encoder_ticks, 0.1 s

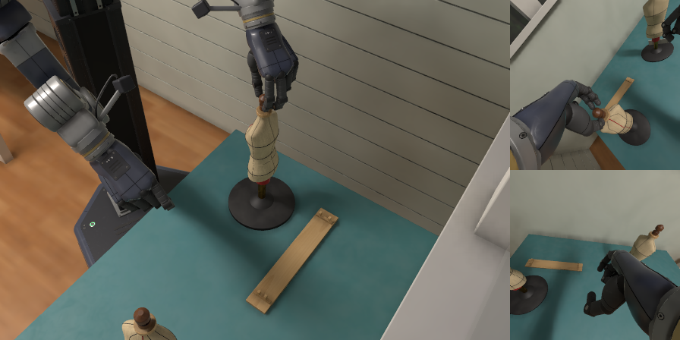R joints -37 30 37 110 6 -97 5, 491 -57 273, -4 42 -91, 100 9 0, 30, tips 16 16 107, 16 78 108, 6 44 74, -10 40 66, -22 40 59. L joints 64 97 -82 125 68 -74 65, 432 193 341, -1 -2 -100, -100 2 1, 26, tips 15 -26 125, 24 -67 125, 6 -67 125, -10 -41 66, -22 -40 59. Torso joints 607. Base. Camera 1048 -194 989, -55 33 -77, 51 86 1
1622,2390,2465,3298,2120,939,2106,30,16,16,107,16,78,108,6,44,74,-10,40,66,-22,40,59,2778,3152,1113,3469,2825,1210,2783,26,15,-26,125,24,-67,125,6,-67,125,-10,-41,66,-22,-40,59,607,0,0,2048

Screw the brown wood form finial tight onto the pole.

1622,2390,2466,3298,2121,939,2105,30,15,16,107,16,78,108,6,44,74,-10,40,66,-21,39,58,2632,3181,1096,3452,2785,985,3132,26,15,-26,125,24,-67,125,6,-67,125,-10,-40,65,-22,-40,59,606,0,0,2048
